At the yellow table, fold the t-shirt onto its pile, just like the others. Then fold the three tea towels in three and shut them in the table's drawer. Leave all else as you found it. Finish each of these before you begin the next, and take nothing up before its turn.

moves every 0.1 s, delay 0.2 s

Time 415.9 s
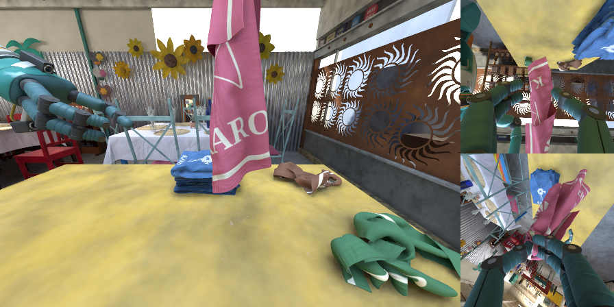C514 R508439314452574548502555417000t500488644i512501645m488500646e590448278 L450510315587550501499500600045t500531646i512470647m488470646e369474247 E500514

hold
hold
hold
hold
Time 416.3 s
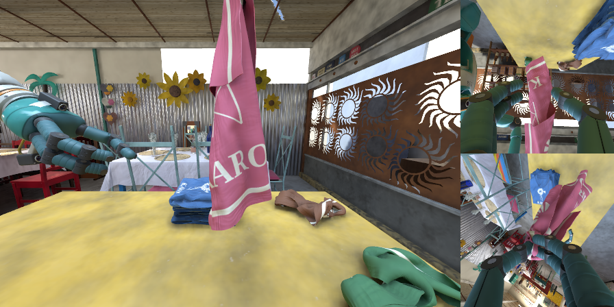C510 R508441314452574548502555417000t500488644i512501645m488500646e590450278 L450511315587550501499500600045t500531646i512470647m488470646e369476247 E500510

hold
hold
hold
hold
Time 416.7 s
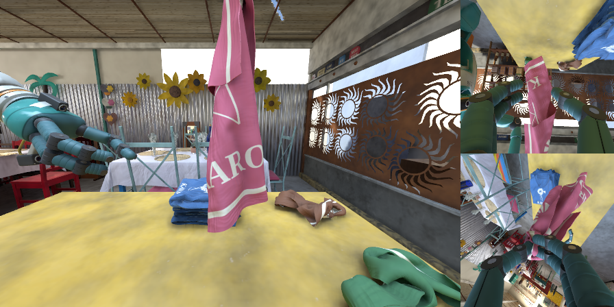C510 R508441314452574548502555417000t500488644i512501645m488500646e590450278 L450511315587550501499500600045t500531646i512470647m488470646e369476247 E500510

hold
hold
hold
hold
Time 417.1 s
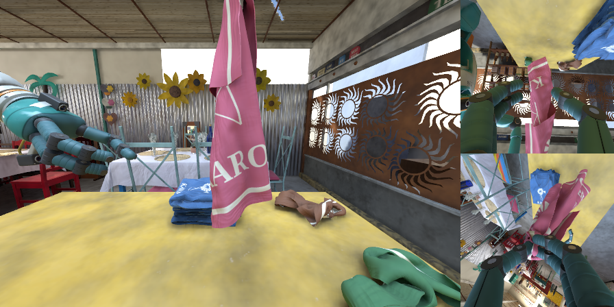C510 R508441314452574548502555417000t500488644i512501645m488500646e590450278 L450511315587550501499500600045t500531646i512470647m488470646e369476247 E500510

hold
hold
hold
hold
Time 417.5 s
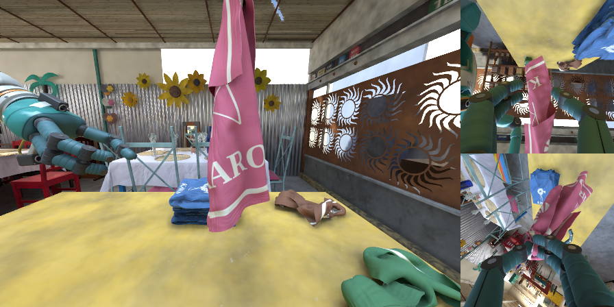C510 R508441314452574548502555417000t500488644i512501645m488500646e590450278 L450511315587550501499500600045t500531646i512470647m488470646e369476247 E500510

hold
hold
hold
hold
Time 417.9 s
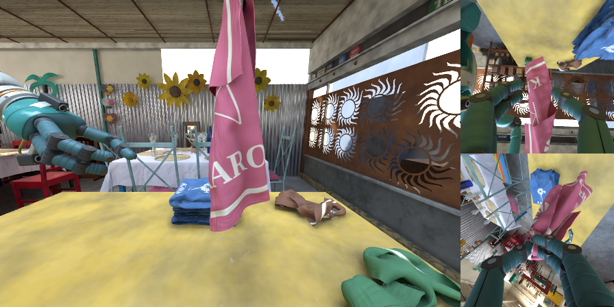C510 R508441314452574548502555417000t500488644i512501645m488500646e590450278 L450511315587550501499500600045t500531646i512470647m488470646e369476247 E500510

hold
hold
hold
hold
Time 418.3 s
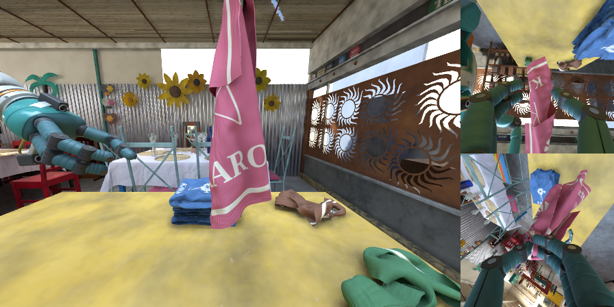C510 R508441314452574548502555417000t500488644i512501645m488500646e590450278 L450511315587550501499500600045t500531646i512470647m488470646e369476247 E500510

hold
hold
hold
hold
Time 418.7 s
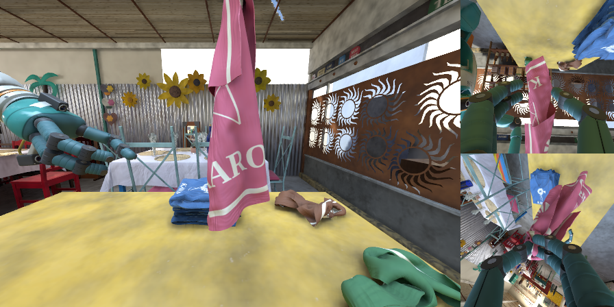C510 R508441314452574548502555417000t500488644i512501645m488500646e590450278 L450511315587550501499500600045t500531646i512470647m488470646e369476247 E500510

hold
hold
hold
hold
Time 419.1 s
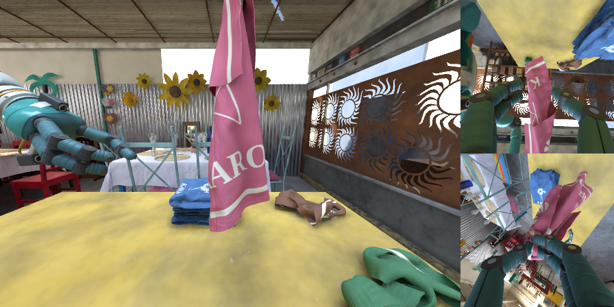C510 R508441314452574548502555417000t500488644i512501645m488500646e590450278 L450511315587550501499500600045t500531646i512470647m488470646e369476247 E500510

hold
hold
hold
hold
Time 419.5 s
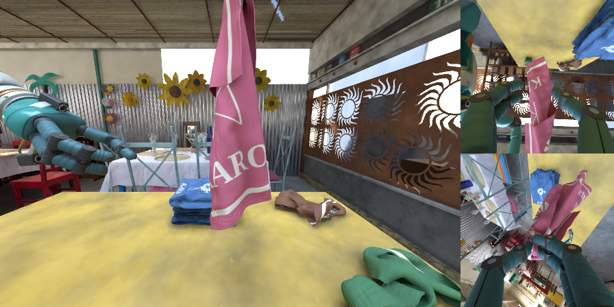C510 R508441314452574548502555417000t500488644i512501645m488500646e590450278 L450511315587550501499500600045t500531646i512470647m488470646e369476247 E500510

R500501500499501501500 L501499499t500495500i500504500m500504500
R500502500498503501500 L502498498500499500500t500494500i500505500m500505500
R500503500497506502500 L503497497500497499500t500494500i500505500m500505500
R500504500496508503500 L503497497500496498500i500505500m500505500
R500505500495510504500 L504497495501495498500t500494498i500504499m500504499
R501506500494512505500 L505496495501494498500t500499500i500502500m500502500
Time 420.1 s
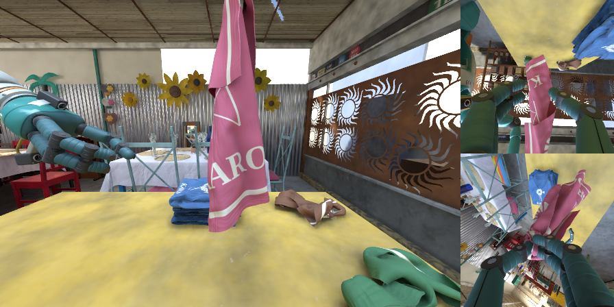C510 R508442314454574548494552415000t500488644i512501645m488500646e590450278 L451510314587548504496500600033t500525646i512475647m488475646e368475245 E500510

R501507500494513506500 L506495495501494497500
R500507501494513506500 L505495495501494497500
R500506501494513505500 L505495494500494497500
R500506500494513505500 L505494494500494497500
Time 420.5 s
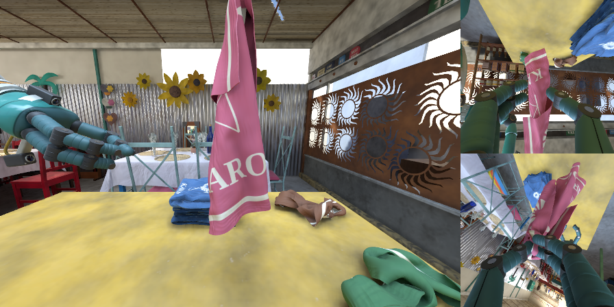C510 R509445315456575550476544414000t500488644i512501645m488500646e590451278 L453508312588545511488498599030t500524646i512477647m488477646e365473240 E500510

R500506500494513506500 L506495494501494497500
R500507500493513506500 L506495495501494498500
R500507500493513505500 L506495495501494498500
R500506501494513505500 L505495495501494497500
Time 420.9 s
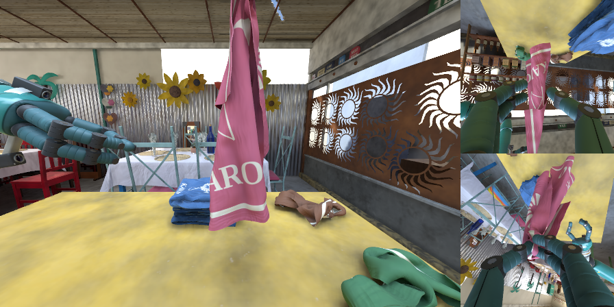C510 R509448315461576552453532418000t500488644i512501644m488500646e589451279 L456506309589541521478498597030t500524646i512477647m488477646e364471236 E500510

R500506501494513505500 L505495494501494497500
R500507500493513506500 L506495494501494497500
R500506500493513506500e500497499 L506495495501494498500
R500507501494513505500e502493497 L506495495500494498500
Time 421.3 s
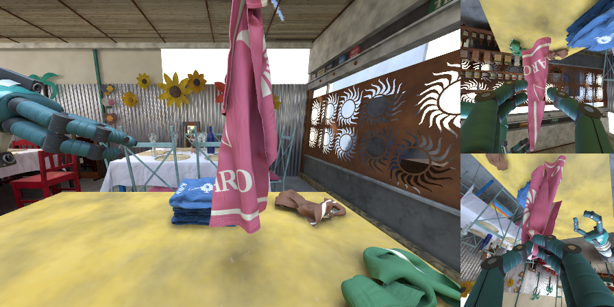C510 R509451315465578552435520426000t500488644i512501644m488500646e589451279 L459503307588537530469498595030t500524646i512477647m488477646e363468232 E500510

R500506500494513505500e502494497 L506494495500494497500
R500506500493513506500 L506495494501494497500
R500506501494513506500 L505495495501494497500
R500507501494513505500 L506495495501494497500
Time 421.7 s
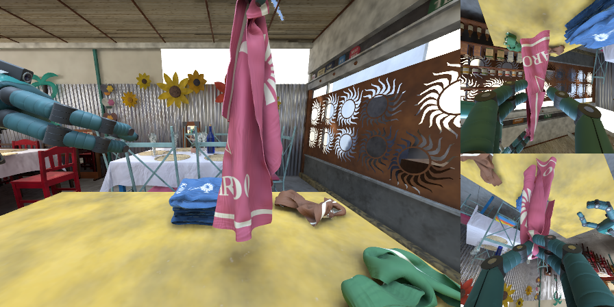C510 R509454315469580551421507440000t500488644i512501644m488500646e589449278 L461501305586534538460498592030t500524646i512477647m488477646e362466229 E500510

R500507500493513505500 L506495495501494498500
R500506500493513506500 L506495494501494498500
R501506501494513506500 L506495495501494497500
R501506501494513505500 L506496495501495497500
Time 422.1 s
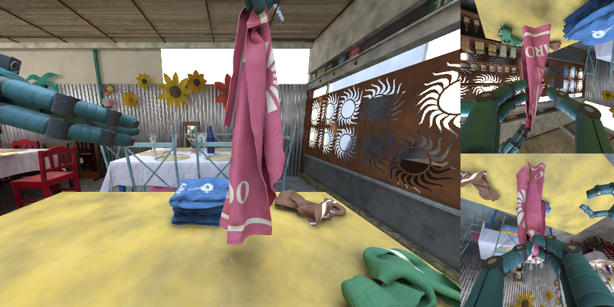C510 R509457315472583549410495457000t500488644i512501644m488500646e588450279 L464499303583530546452499588030t500524646i512477647m488477646e362464226 E500510

R500505501495511504500 L505496495500495498500
R499504500496509504500 L504496496500496499500
R500503500497507503500 L503496497501497499500
R500503500497505502500e502496498 L502498498500498499500
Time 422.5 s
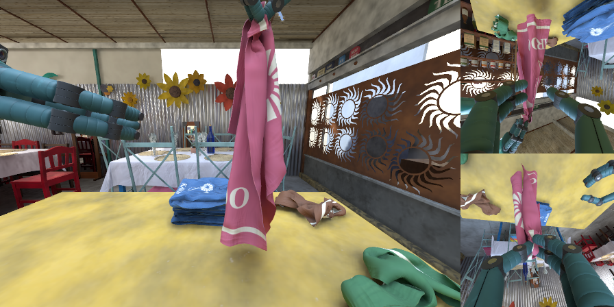C510 R509459316474584547405486473000t500488644i512501644m488500646e587450279 L466497301581527553445500584030t500524646i512477647m488477646e362461226 E500510

L501500499
hold
hold
hold
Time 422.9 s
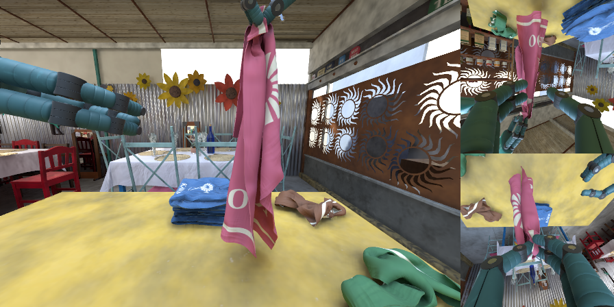C510 R509460316475585546404484478000t500488644i512501644m488500646e587449279 L466496301580526554444500583030t500524646i512477647m488477646e362460226 E500510

hold
hold
hold
hold
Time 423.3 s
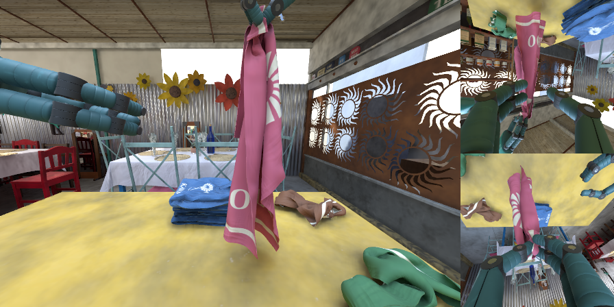C510 R509460316475585546404483478000t500488644i512501644m488500646e587449279 L466496301580526554444500583030t500524646i512477647m488477646e362460226 E500510

hold
hold
hold
hold
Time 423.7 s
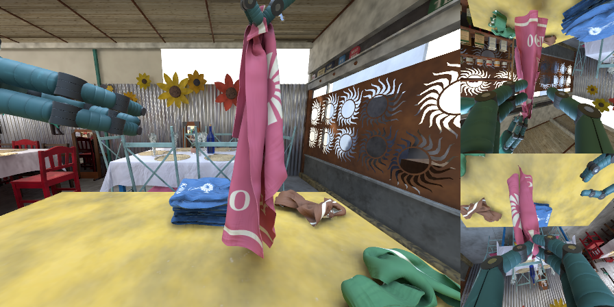C510 R509460316475585546404484478000t500488644i512501644m488500646e587449279 L466496301580526554444500583030t500524646i512477647m488477646e362460226 E500510

hold
hold
hold
hold
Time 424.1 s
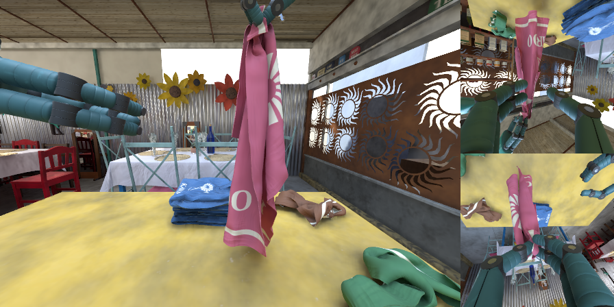C510 R509460316475585546404484478000t500488644i512501644m488500646e587449279 L466496301580526554444500583030t500524646i512477647m488477646e362460226 E500510

hold
hold
hold
hold
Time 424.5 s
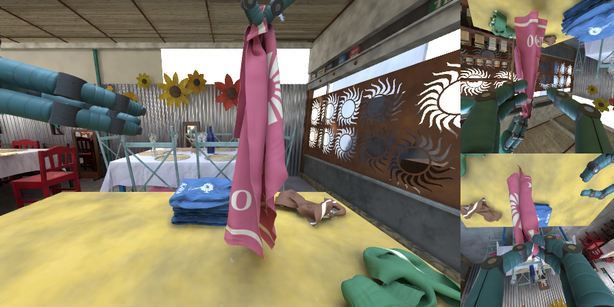C510 R509460316475585546404484478000t500488644i512501644m488500646e587449279 L466496301580526554444500583030t500524646i512477647m488477646e362460226 E500510

hold
hold
hold
hold
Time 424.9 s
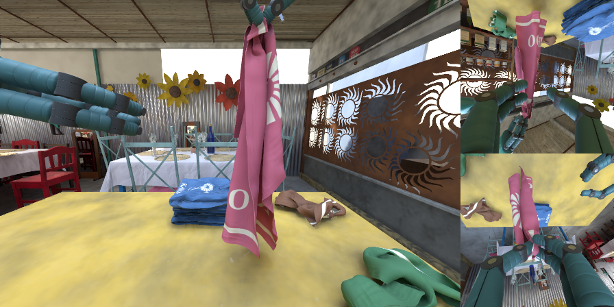C510 R509460316475585546404484478000t500488644i512501644m488500646e587449279 L466496301580526554444500583030t500524646i512477647m488477646e362460226 E500510

hold
hold
hold
hold
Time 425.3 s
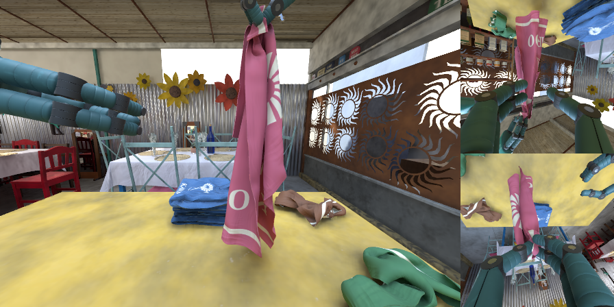C510 R509460316475585546404484478000t500488644i512501644m488500646e587449279 L466496301580526554444500583030t500524646i512477647m488477646e362460226 E500510

hold
hold
L504500502t500497500i500502500m500502500
L507501504501500499500t500496499
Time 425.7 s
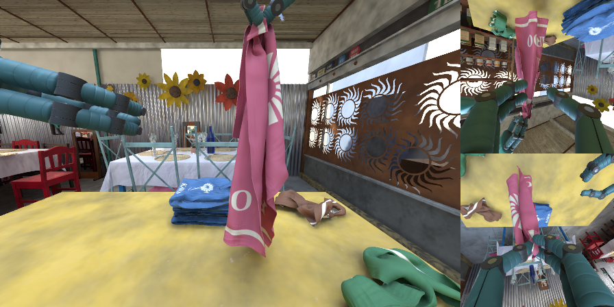C510 R509460316475585546404484478000t500488644i512501644m488500646e587449279 L466496301580526554444500583030t500524646i512477647m488477646e362460226 E500510

L511501507t500489496i500508498m500508498
L514502509501499499500t500497500i500502500m500501500
L519502512501499499500t500492497i500507498m500506498
L522503514501499498500t500504502i500499501m500498501
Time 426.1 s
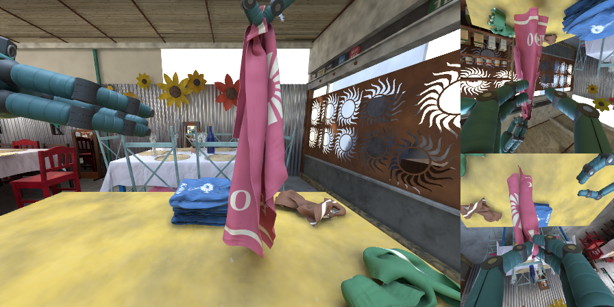C510 R509460316475585546404484478000t500488644i512501644m488500646e587449279 L470497303580525554444500583018t500517644i512481646m488481646e364461233 E500510

L524503514501499498500m500499501
L524503514501499498500
L523502515502499498500
L523502514502499498500
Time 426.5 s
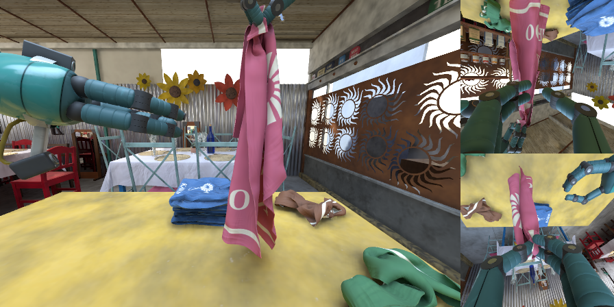C510 R509460316475585546404484478000t500488644i512501644m488500646e587449279 L480498309580522556443500582021t500519645i512482646m488481646e369464246 E500510

L520502512
L516502510501499499500
L512501508
L508501505500499499500
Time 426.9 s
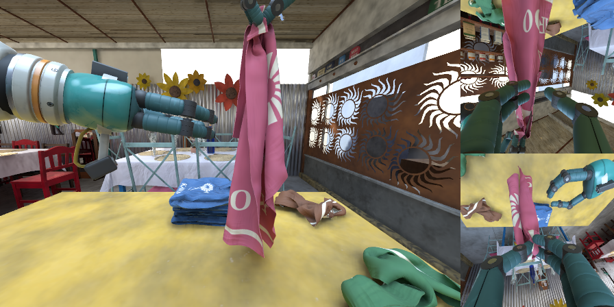C510 R509460316475585546404484478000t500488644i512501644m488500646e587449279 L490499315580518557442500581022t500520646i512481647m488481646e376468256 E500510

hold
L501500500
hold
L500500500
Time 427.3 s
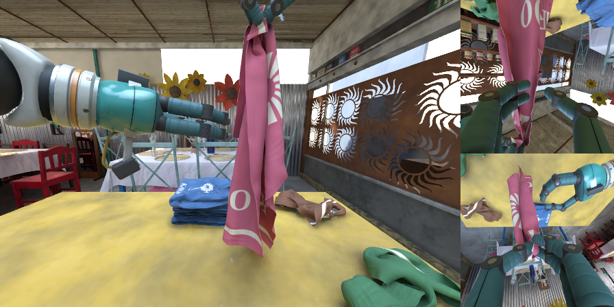C510 R509460316475585546404484478000t500488644i512501644m488500646e587449279 L492499317579517558441500581022t500520646i512481647m488481646e377469259 E500510

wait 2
L501500501
L502501502
L503501503
L503501504
L504501506
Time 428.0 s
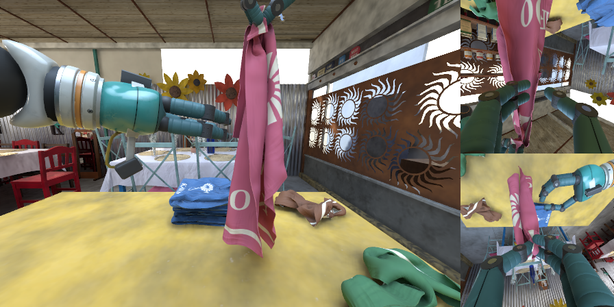C510 R509460316475585546404484478000t500488644i512501644m488500646e587449279 L493499318580517558441500581022t500520646i512481647m488481646e378470260 E500510

L505501507
L506501506
L507501506
L507501507
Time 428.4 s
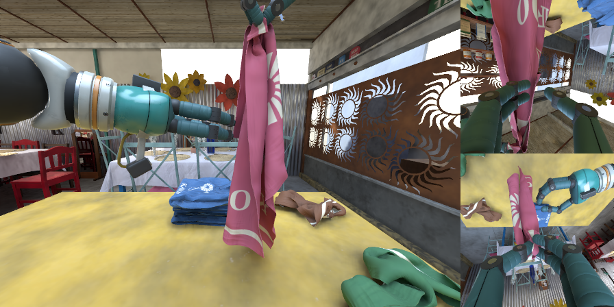C510 R509460316475585546404484478000t500488644i512501644m488500646e587449279 L495499320580517558441500581022t500520646i512481647m488481646e380470262 E500510

L507500506
L507500506
L507500506
L505500507
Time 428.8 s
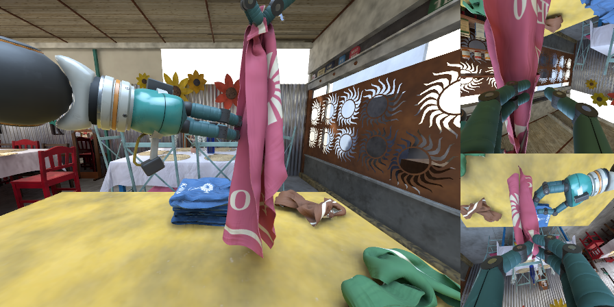C510 R509460316475585546404484478000t500488644i512501644m488500646e587449279 L498500323580517558441501581022t500520646i512481647m488481646e383471265 E500510

L502500508
L501500507
L500500506
L499500505
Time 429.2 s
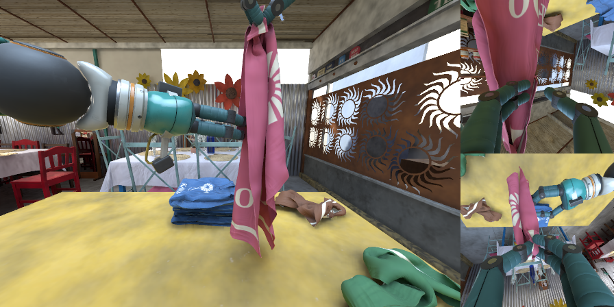C510 R509460316475585546404484478000t500488644i512501644m488500646e587449279 L499500326580517558441500581022t500520646i512481647m488481646e385471267 E500510

L499500503
hold
hold
hold
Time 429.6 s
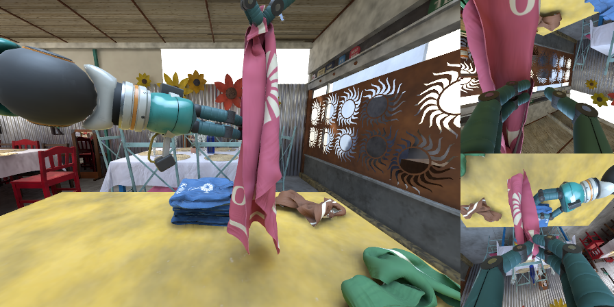C510 R509460316475585546404484478000t500488644i512501644m488500646e587449279 L499500327580517558441501581022t500520646i512481647m488481646e385471267 E500510

hold
hold
hold
hold
